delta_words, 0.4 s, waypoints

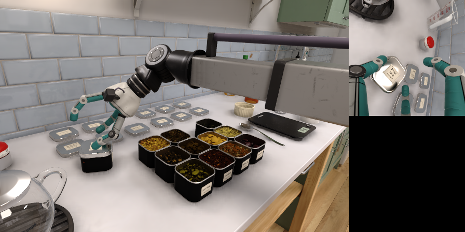R -203 233 480, -73 66 -17, -52 -38 76, 83, tips 0 -54 147, 40 23 147, -44 21 147. Camera 1242, 2 37 93, 100 -4 0

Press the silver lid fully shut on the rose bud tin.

R up 6 tipleft 2 open 29t500488499i517510500m488511499
